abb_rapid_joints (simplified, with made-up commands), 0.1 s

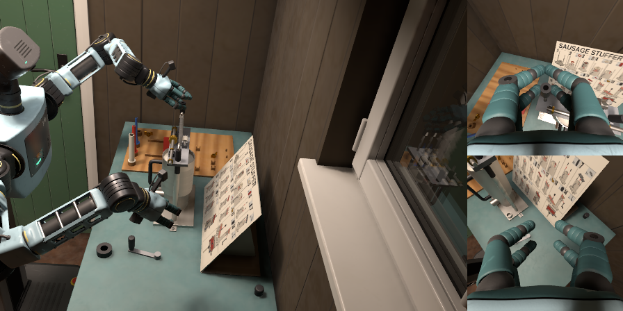R joints 84 74 -58 98 -69 75 -114, 534 -291 1080, 46 54 -71, 76 -64 0, 28, tips 19 -22 131, 19 22 131, -19 22 131, -19 -23 131. L joints 125 40 -93 110 -115 93 -9, 552 162 1170, 81 22 -55, 26 -97 0, 0, tips 19 6 130, 19 -7 130, -19 -13 132, -19 16 131. Torso joints 612. Base. Camera 571 -1144 1870, 11 82 -57, 99 -4 13
T_ROB_R: MoveAbsJ [83.7,74.2,-58.3,98.1,-69.5,74.6,-114.3], v10, fine, tool0;
T_ROB_R: g_MoveTo 28.4;
T_ROB_R: Set_thumb [18.7,-22.2,130.9];
T_ROB_R: Set_index [18.6,22.3,130.8];
T_ROB_R: Set_middle [-18.6,22.2,130.8];
T_ROB_R: Set_ring [-18.6,-22.6,130.9];
T_ROB_L: MoveAbsJ [125.1,40.1,-92.9,110.4,-114.6,92.8,-9.0], v10, fine, tool0;
T_ROB_L: g_MoveTo 0.0;
T_ROB_L: Set_thumb [18.6,6.3,130.3];
T_ROB_L: Set_index [18.6,-7.0,130.4];
T_ROB_L: Set_middle [-18.6,-13.4,131.5];
T_ROB_L: Set_ring [-18.6,15.8,131.1];
Set_torso [612.2];
Set_base [0.0,0.0,0.0];

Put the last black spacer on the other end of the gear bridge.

T_ROB_R: g_MoveTo 28.6;
T_ROB_R: Set_index [18.6,22.4,130.7];
T_ROB_R: Set_middle [-18.6,22.9,131.0];
T_ROB_L: MoveAbsJ [124.6,40.9,-92.9,111.5,-114.7,92.0,-8.5], v50, fine, tool0;
T_ROB_L: g_MoveTo 0.4;
T_ROB_L: Set_thumb [18.6,5.3,130.1];
T_ROB_L: Set_index [18.6,-4.7,129.3];
T_ROB_L: Set_middle [-18.6,-7.5,129.8];
T_ROB_L: Set_ring [-18.6,10.9,129.7];
